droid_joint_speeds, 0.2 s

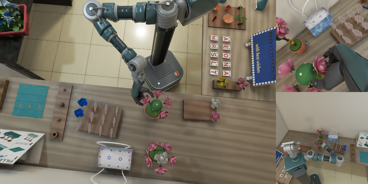R joints 96 127 -113 139 44 -51 135, 333 -419 264, 68 37 -64, 9 -90 -42, 41, tips 15 8 124, 15 85 126, 6 44 74, -10 40 66, -22 39 59. Torso joints 826. Base. Camera 467 -546 1238, -20 11 -97, 49 87 0

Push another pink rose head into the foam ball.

[-0.03, 0.05, 0.04, 0.01, 0.04, 0.02, -0.05, 0.56, 0.000, 0.000, 0.000, 0.000, 0.000, 0.000, 0.000, 0.000, 0.000, 0.000, 0.000, 0.000, 0.000, 0.000, 0.000, 0.000, 0.000, 0.000, 0.00]
